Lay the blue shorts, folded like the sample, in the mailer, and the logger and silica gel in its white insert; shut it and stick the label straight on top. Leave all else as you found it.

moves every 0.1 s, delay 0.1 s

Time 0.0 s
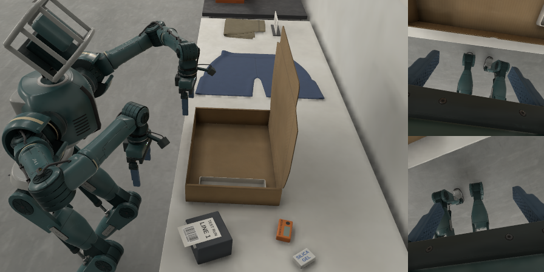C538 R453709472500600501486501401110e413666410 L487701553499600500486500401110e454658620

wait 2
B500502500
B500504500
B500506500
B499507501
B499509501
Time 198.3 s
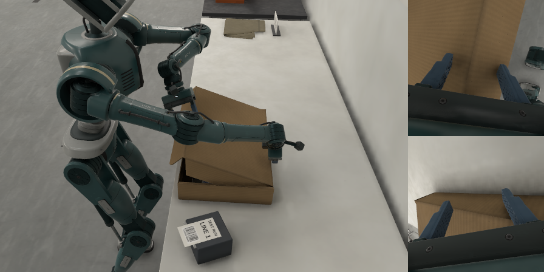C538 R569734531517579559496561421079e490670478 L487710533532584456407538505071e496663628

hold
hold
L501501500
L502501500
L503502500
L504503500
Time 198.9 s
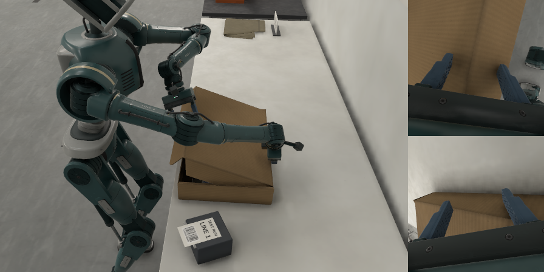C538 R568734531517579559496561421079e490670478 L487711533532584456407537505071e496663628

L504503500
L504503500
L505503500
L505503500
L505504500
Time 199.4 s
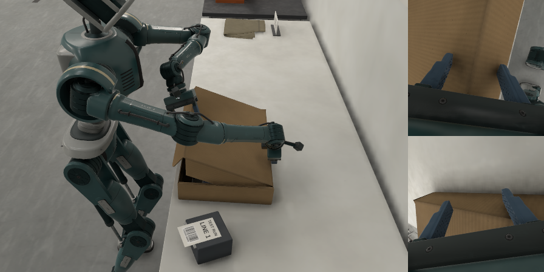C538 R568734531517579559496561421079e490670478 L489712533531584456407537505071e496664629

L505504500
L505504500
L505503500
L504504500
L504504500
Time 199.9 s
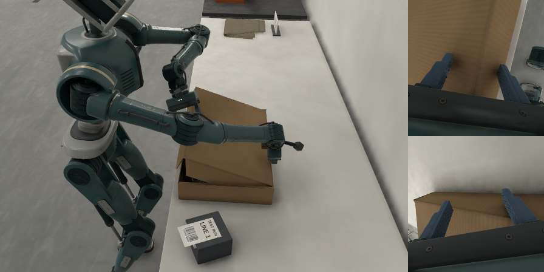C538 R568734531517579559496561421079e490670478 L491714533531584456407537505071e496665630

L504504500
L504504500e500499500
L504505500e500499498
L504505500
L503505500
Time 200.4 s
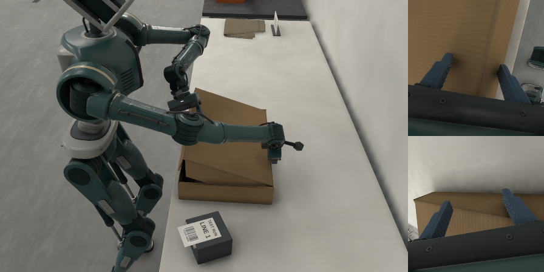C538 R568734531517579559496561421079e490670478 L492715533532584456407537505072e495665630

L503505500
L503505500
L503504500
L503504500
L504505500
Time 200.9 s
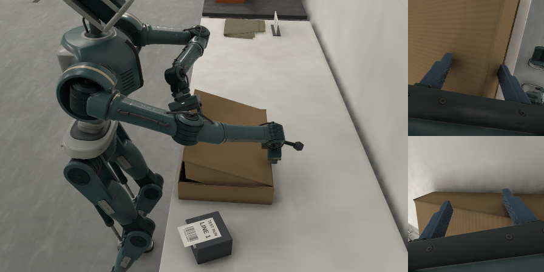C538 R568734531517579559496561421079e490670478 L493717533532584456408538505072e495666630

hold
L503503500
L502503500
hold
hold
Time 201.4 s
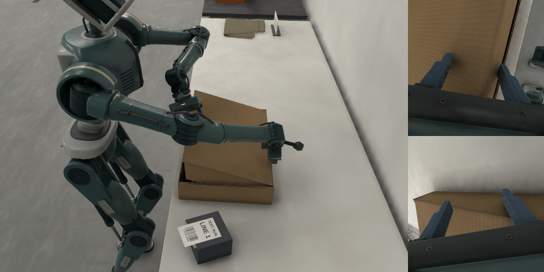C538 R568734531517579559496561421079e490670478 L493718533532584456408538505072e495666630

hold
L502503500
L502504500
L502505500
L502505500
L502506500
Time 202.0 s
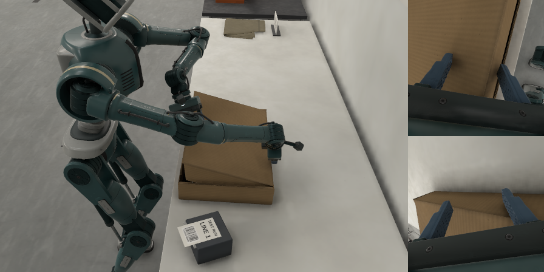C538 R568734531517579559496561421079e490670478 L493719533532584456408538505072e495667630

L502507500
L502507500
L502507500
L502507500
L502507500
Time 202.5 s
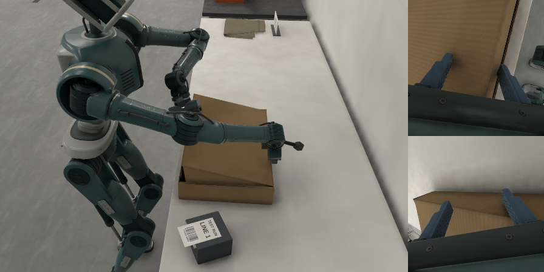C538 R569734531517579559496561421079e490670478 L493722533532584456408538505072e495669630

L502506500
L502505500
L502505500
L502504500
L502503500
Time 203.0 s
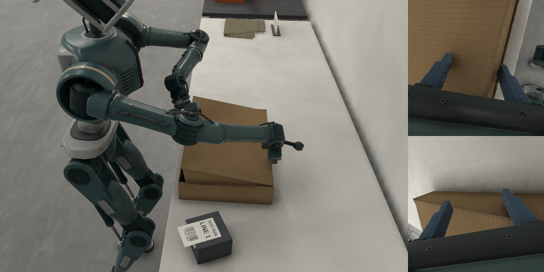C538 R569734531517579559496561421079e490670478 L492724533532584456408538505072e494670630

hold
hold
hold
L501502500500499503504
L500502500501499505508
L498502499500500505500
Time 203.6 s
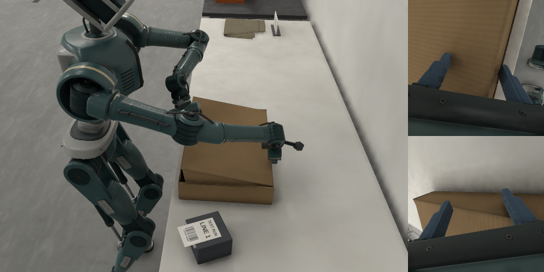C538 R569734531517579559496561421079e490670478 L493725533530585456407535504080e494671630

L496502500500500505503
L495503500500500505500
L496504500501500505504
L496504500501501506500
L497504500500500506500
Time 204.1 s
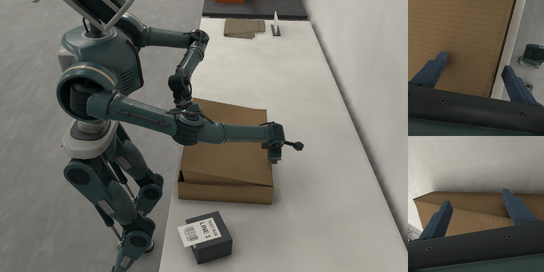C538 R568734531517579559496561421079e490670478 L491726533523587457404527505088e494671630

L497503500500500506500
L497503500500500505500
L498503500500500505500
L498504500500500506500
L498504500500500505500
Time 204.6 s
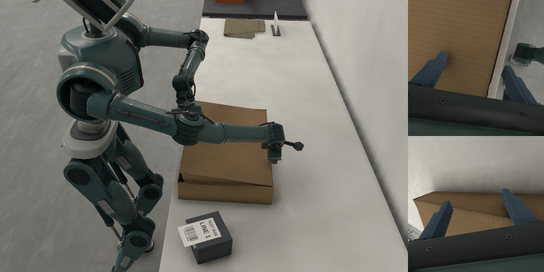C538 R568734531517579559496561421079e490670478 L490727533514589457402518505088e494671631

L498505500501500505500
L499505500501500506500
L500504500500500505500e500499500
L500504500500500505500e501497500
L500505500500500505500e500500499
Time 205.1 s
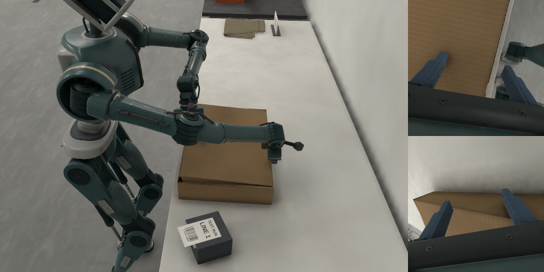C538 R569734531517579559496561421079e490670478 L490729533506590457400509505087e494671631

L500506500
L500505500500500501500
L500506500
L500506500
L500505500
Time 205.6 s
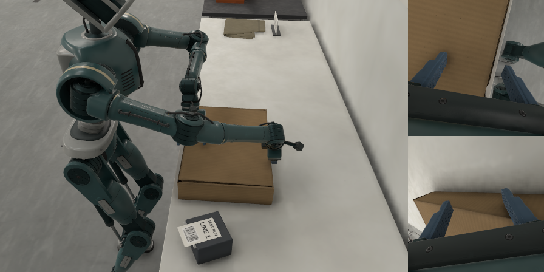C538 R568734531517579559496561421079e490670478 L490732533503590457400505505087e493672631

L500504500
L500504500
L500504500
hold
hold
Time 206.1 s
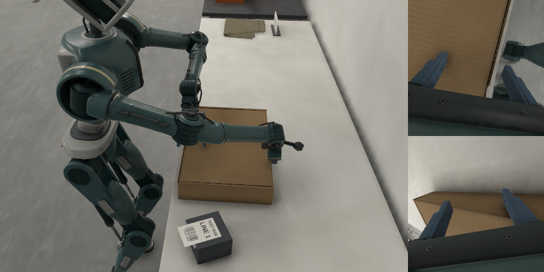C538 R568734531517579559496561421079e490670478 L489734533503590457400505505087e493673631

R501498499 L500502500
R502496498 L500503500
R503494497 L500504499
R503493496 L500504499
R502492495
R502491494 L500503500500500501496
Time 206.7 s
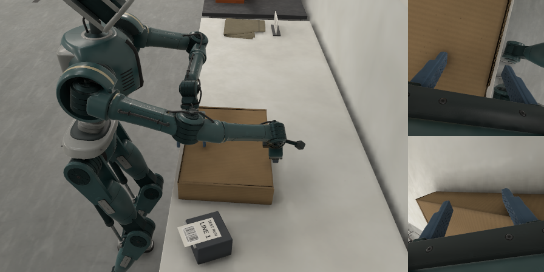C538 R569731530517579559496561421079e490669478 L490734533503590457400506504087e493673631

R501488494500503500500 L500501500
R500486494501505500497e498486481 L500498501500500501495
R499484493501506500500 L501493501
R500483493501506500500 L503488502500500501496
R500484492501506500500 L505486503
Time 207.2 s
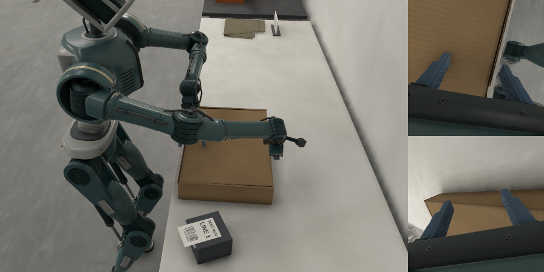C538 R569724526521578559491561422076e489663470 L490733534503590457400506504078e493672632

R499487490501506500497 L506486503500500500496
R498489489501508500500 L506486503
R496491487501510500500 L507487503500501499493
R495492484501510499500 L509489504501502497500
R494493482502510499497 L511491505502502496493
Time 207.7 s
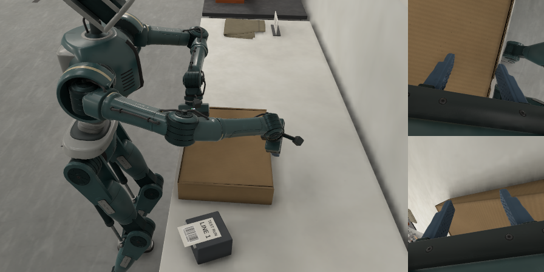C538 R568717521529577556479563425073e486657460 L493725535503590457400506505063e493668634

R492493480502511500500 L513492506502503495500
R490493479501511500500 L516491507501503494493
R489493477501510500500 L518491508501503494500
R488493476502510500496 L520491508502503494493
R487494474502510500500e482483479 L522492508502503494500
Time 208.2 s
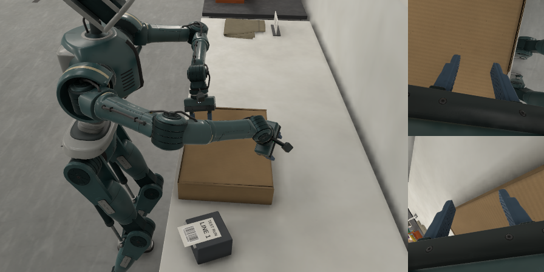C538 R563713509541576551465565432070e479650447 L501720539510591459402515510049e493663636

R486494474501510500500 L523492509501503494493e499488505
R486494474501511500500 L523491510501503495500e498489507
R485495473501511500496 L524491510502503495493
R485496472502510500500e478495480 L525493509502503494500
R485497473502510500500e475504478 L525493509502503494493
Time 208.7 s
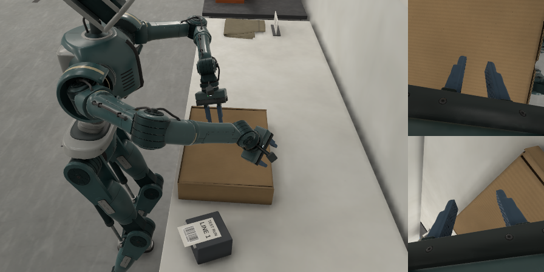C538 R556710495551574544452567443062e468640436 L514716544517591461405525517029e493658639

R485497474501510500500e475508479 L525493509501503494500
R485496475501510500497e476505482 L524493510501503494493
R486497476501511500500e475505483 L523494509502503494500
R487497477501511500500e476506485 L522495508502503494494
R488499478502511500500 L521495508501503494500
